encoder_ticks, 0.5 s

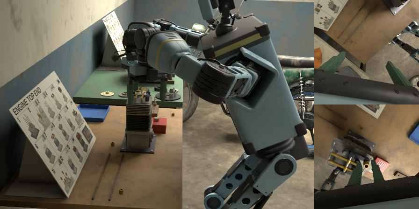R joints 128 19 -92 97 101 -91 -144, 475 -42 248, 0 0 -100, 67 -75 0, 25. L joints 143 70 -94 122 -71 103 -5, 389 332 316, 0 0 -100, -86 -51 0, 110. Torso joints 412. Base. Camera 292 1693 760, 4 -95 -32, -100 -6 3
3500,2269,1003,3151,3199,1015,405,25,3673,2846,978,3434,1242,3219,1986,110,412,0,0,2048

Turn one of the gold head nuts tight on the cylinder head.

3506,2269,995,3152,3204,1022,543,0,3672,2846,978,3434,1241,3218,1986,110,412,0,0,2048
